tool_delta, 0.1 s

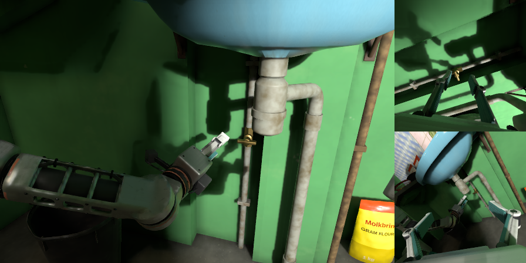R 197 123 158, -25 7 97, 88 43 20, 144. L 48 280 604, 49 -1 87, 45 -85 -27, 50. Camera 769, 0 36 93, 100 1 0

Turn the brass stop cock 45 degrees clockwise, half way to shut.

R500500500 L466500542509515485500
